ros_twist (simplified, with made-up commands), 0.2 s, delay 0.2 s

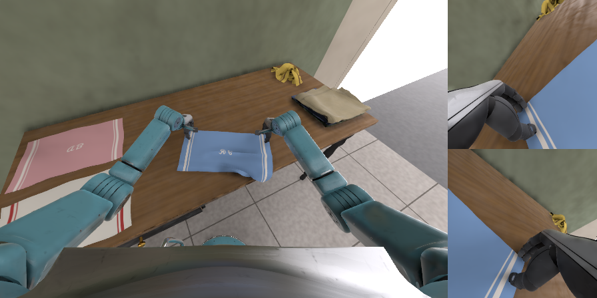R 592 -199 820, 1 -1 -100, 100 -7 1, 36, tips 15 22 124, 21 72 125, 4 73 125. L 614 164 820, 1 0 -100, -100 7 -1, 36, tips 15 -21 125, 21 -72 125, 5 -73 125. Base. Head 0 55. Camera 135 0 1368, 57 0 -82, 0 -100 0

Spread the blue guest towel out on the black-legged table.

right_twist: {linear: {x: 0.002, y: 0.001, z: -0.012}, angular: {x: 0.00, y: 0.00, z: 0.00}}
right_gripper: {position: 0.037}
right_thumb: {thumb_x: 0.000, thumb_y: 0.000, thumb_z: 0.000}
right_index: {index_x: 0.000, index_y: 0.000, index_z: 0.000}
right_middle: {middle_x: 0.000, middle_y: 0.000, middle_z: 0.000}
left_twist: {linear: {x: 0.001, y: 0.001, z: -0.010}, angular: {x: 0.00, y: 0.00, z: 0.00}}
left_gripper: {position: 0.036}
left_thumb: {thumb_x: 0.000, thumb_y: 0.000, thumb_z: 0.000}
left_index: {index_x: 0.000, index_y: 0.000, index_z: 0.000}
left_middle: {middle_x: 0.000, middle_y: 0.000, middle_z: 0.000}
cmd_vel: {linear: {x: 0.000, y: 0.000}, angular: {z: 0.00}}
head: {pan: 0.00, tilt: 0.00}
